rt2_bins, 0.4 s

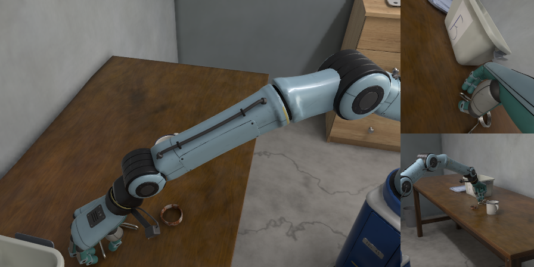R 496 894 23, 20 -2 -98, 6 100 -1, 28, tips 18 32 148, 28 78 149, 7 78 149, -12 48 79, -26 46 71. Camera 15 902 741, 65 -38 -66, -51 -86 -1

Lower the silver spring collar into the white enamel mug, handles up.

0 128 129 126 128 128 128 219 128 132 128 128 125 128 128 124 128 128 128 128 128 128 128
